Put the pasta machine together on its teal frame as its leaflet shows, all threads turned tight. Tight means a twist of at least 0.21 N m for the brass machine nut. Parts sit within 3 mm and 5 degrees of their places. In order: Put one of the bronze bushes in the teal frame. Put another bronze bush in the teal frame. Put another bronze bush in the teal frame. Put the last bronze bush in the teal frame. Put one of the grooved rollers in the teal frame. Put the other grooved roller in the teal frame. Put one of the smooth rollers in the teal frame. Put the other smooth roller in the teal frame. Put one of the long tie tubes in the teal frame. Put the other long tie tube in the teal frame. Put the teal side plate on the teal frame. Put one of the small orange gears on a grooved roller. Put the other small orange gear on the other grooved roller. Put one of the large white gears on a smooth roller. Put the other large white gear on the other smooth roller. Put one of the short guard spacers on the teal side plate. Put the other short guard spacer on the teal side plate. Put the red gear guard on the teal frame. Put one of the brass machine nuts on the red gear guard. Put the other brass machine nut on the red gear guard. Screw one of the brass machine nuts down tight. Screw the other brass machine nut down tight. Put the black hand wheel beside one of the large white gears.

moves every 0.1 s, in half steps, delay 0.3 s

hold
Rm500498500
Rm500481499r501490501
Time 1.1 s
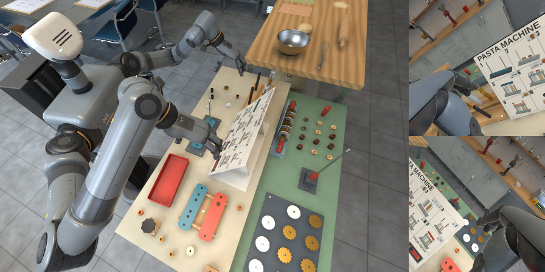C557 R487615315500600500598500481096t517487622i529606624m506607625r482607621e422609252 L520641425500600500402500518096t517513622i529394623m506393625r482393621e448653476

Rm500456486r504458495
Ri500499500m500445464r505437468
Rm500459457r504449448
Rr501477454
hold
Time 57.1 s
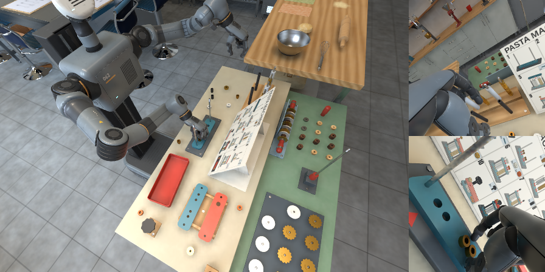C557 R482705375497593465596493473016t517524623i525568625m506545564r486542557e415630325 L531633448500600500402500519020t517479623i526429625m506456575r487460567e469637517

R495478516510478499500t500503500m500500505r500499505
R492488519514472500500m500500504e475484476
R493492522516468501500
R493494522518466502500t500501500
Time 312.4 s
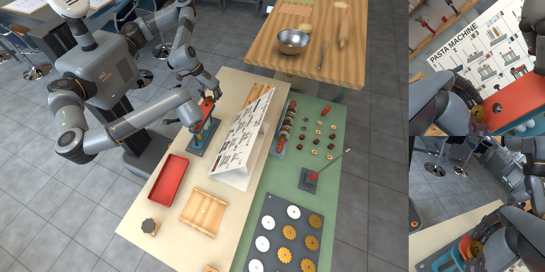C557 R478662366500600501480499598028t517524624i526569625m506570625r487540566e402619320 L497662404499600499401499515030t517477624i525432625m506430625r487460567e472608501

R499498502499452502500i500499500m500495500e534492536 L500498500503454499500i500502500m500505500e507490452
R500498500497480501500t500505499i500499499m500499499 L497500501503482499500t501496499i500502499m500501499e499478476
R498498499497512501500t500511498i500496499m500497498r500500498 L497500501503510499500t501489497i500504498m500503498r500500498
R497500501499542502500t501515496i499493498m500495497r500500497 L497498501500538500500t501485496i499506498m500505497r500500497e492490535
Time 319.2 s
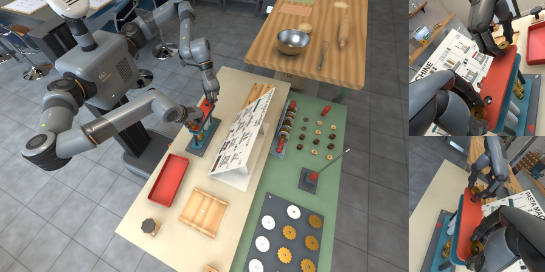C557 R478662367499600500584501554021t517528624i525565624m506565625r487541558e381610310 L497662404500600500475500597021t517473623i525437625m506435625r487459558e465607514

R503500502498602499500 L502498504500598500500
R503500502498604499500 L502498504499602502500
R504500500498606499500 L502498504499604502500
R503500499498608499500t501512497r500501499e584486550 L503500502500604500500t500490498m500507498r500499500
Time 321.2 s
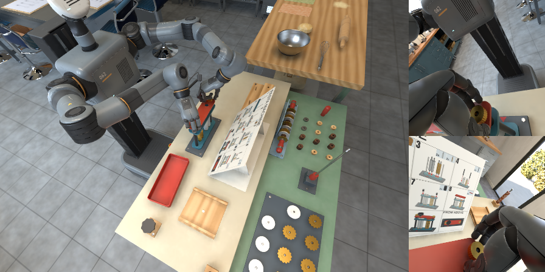C557 R479663367500600501543501410036t517520623i526573624m506573625r487540566e405603325 L497662405500600500598500518036t517480623i526427624m506427625r487460566e477618481

R497500501500396500500 L500498500497396501500
R496500500500394500500 L500500500498394499500
R497500501503398499500e435504472 L498500499498398499500e463466576
R498500499504404500500 L498500499497404501500
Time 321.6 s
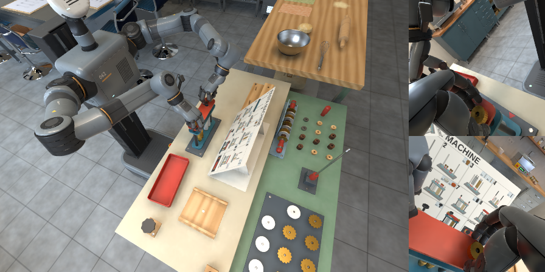C557 R479662367499600500591501459036t517520623i526573624m506573625r487540567e390604315 L497662405500600501563499577037t517480623i526427624m506427625r487460566e474615499

R498500499503410499500 L500500500497410501500
R501500498503416499500 L501500498500414500500
R501500498502418501500 L501500498498416499500
R500500500502414501500e526538500 L501500498498416499500
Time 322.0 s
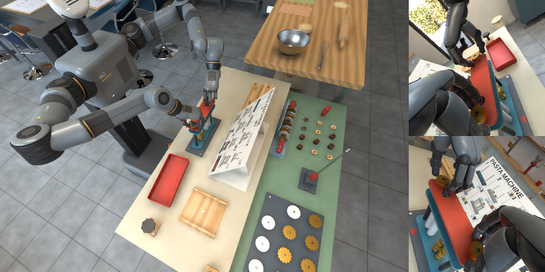C557 R478662367499600500595501531036t517520623i526573624m506573625r487540567e380604311 L497662405500600501495499600037t517480623i526427624m506427625r487460566e467608512

R500500500502410501500e541564503 L499500497500412500500
R498500499502406501500 L500500496501406498500
R499500497502398501500 L502500497501398498500
R499500497501396503500t500505500i500496500m500494500 L503500499501396498500t500495500i500504500m500506500e533498426
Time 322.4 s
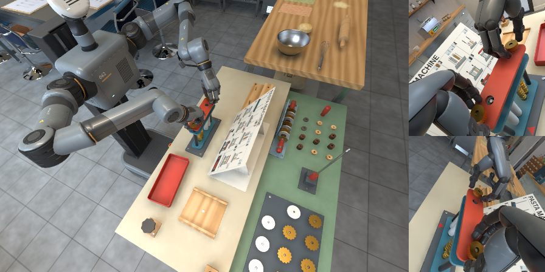C557 R478662367500600500557500582036t517521623i526573624m506573625r487540567e385612311 L497662405499600500435499576037t517480623i526427624m506427625r487460566e466607513

R500500500501394503500 L503500502501396498500
R500500500499400502500i500496500m500494500 L502498501502400497500i500504500m500506499
R500500500499412502500t500504500i500496500m500494499 L500500500504410498500t500496500i500504500m500506499e522498414
R500498500499428502500t500504500i500496500m500494500 L500498500503428499500t500501500m500505500e511488431
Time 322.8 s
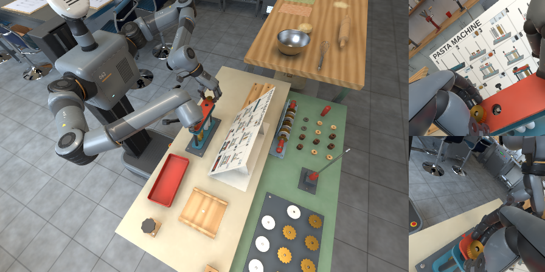C557 R478662366500600501482499598029t517524623i526570624m506568625r487540567e402620319 L497662404499600499400499509030t517476623i526430624m506431625r487460566e472607499

R498498499499450502500t500499500i500496500m500499500 L500498500503450499500i500504500m500499500e503480452
Ri500496501 Li500504500m500499500
R498500499497508501500t499502499i500501500m500498499 L498498499501510498500i500504500
R500500500497538501500t500509498i500500499m500495498r500500499e478494476 L498500499500538500500t501496500i500500499m500503500e494492532
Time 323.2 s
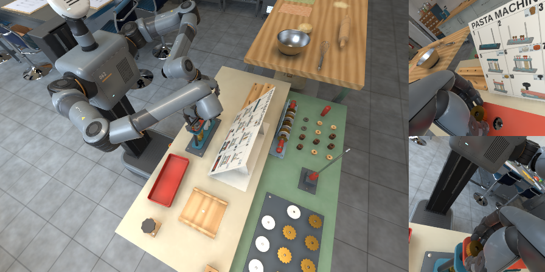C557 R478662366500600502434499575024t517525624i525566624m506565625r487540567e413621330 L498662404500600499410499455026t516476624i525434624m506434625r487460566e475605484

R499500502497562501500t501513498i500497499m500493498r500500497 L497500501500560500500t501491498i500502499m500505498r500499498
R499500502500580500500t502513497i500495498m500492497 L497500501500580500500t501487498i500504499m500507498r500500497
R499500502500594500500t502513497m500492497r500500497e428492442 L497500501500596500500t500488497
R499500502500604500500t502513497m500492497r500500497 L497498501500604500500i500505499m500507498r500500497
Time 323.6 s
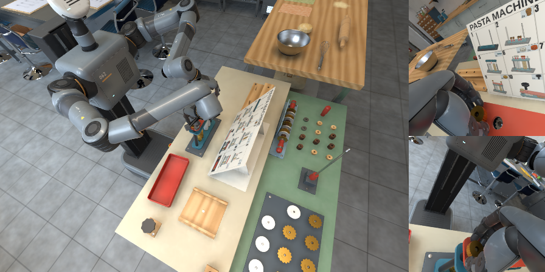C557 R478662366500600500454500589022t517526623i525566624m506565625r487540566e409620325 L497662404500600500402500478023t517474623i525435624m506435625r487460566e474604490

R499500502500606500500r500500497 L499500502499606502500t500489497m500508497r500500497
R499500502501602498500r500500497e420466462 L499500502497602501500
R499500502501598498500 L498500503497598501500r500500497
R499500502500594500500r500501497 L501500503497592501500
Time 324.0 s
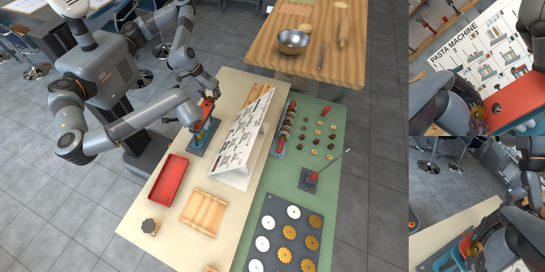C557 R478662367499600500527501596021t517526623i525565624m506564625r487540562e392617314 L497662404500600501414499551021t518473623i525436624m506435625r487460562e468606508

R501500503500590500500 L501500503499588502500
R501500503499586497500 L501500503500586500500r500499498
R501500503498586499500r500501498e499508497 L502500501500588500500e520528477
R501500503498594499500 L501498503499592502500
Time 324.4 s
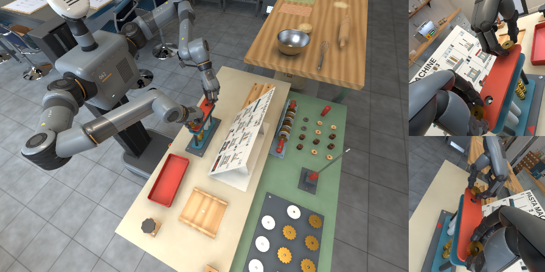C557 R478662367499600500584501554021t517527623i525565624m506564625r487541558e381610310 L497662404500600501469499595021t518473623i525436624m506435624r487460559e465606514

R503500502498598499500 L501498503499598502500t498489498m500507498r500499499
R503500502498602499500 L502500501499602502500
R503500502498606499500 L502500501501606503500
R502500501498606499500e580490545 L502500501502608501500
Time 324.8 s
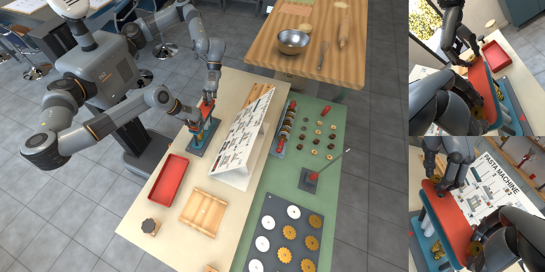C557 R478662367499600501599501489021t517527623i525565624m506564625r487542556e384611311 L497662405501600500537499593021t518473623i525436624m506435625r487458557e470612506

R502500501498600499500t501506499i500498500m500496499e579484554 L500500500500602500500t500494499i500502500m500504499
R502500501497590501500t501500500i500501500m500499500e569478555 L500500500500590500500t501500500i500501500m500501500
R502500501497572501500t500499500m500501500e553466551 L501500498502572501500t500501500i500499500m500499500
R500500500497550501500t500499500i500502500m500501500e533462541 L501500498502550501500t500502500i500498500m500498500
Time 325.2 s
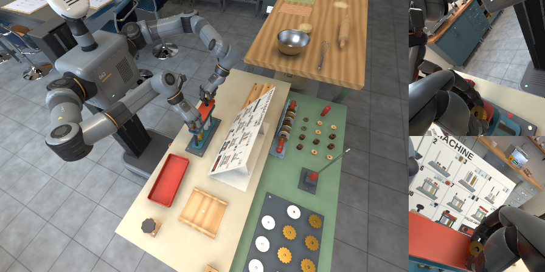C557 R478662367500600502563501422021t516527624i525565624m506565625r487542556e400610319 L497662405501600499592500540021t517473624i525436624m506435625r487458557e477618487

R498500499497530501500t500498500i500503500m500502500 L498500499502530501500t499502500i500498500m500498500
R500500500499514502500t501497500i500503500m500502500e508488513 L497498501503514499500t499503500i500498500m500497500
Rt501495500i501506501m500507500r500499504 Lt499505500i501494500m500494500r500501504
Rt501494500m500505500r500498506 Lr500502506
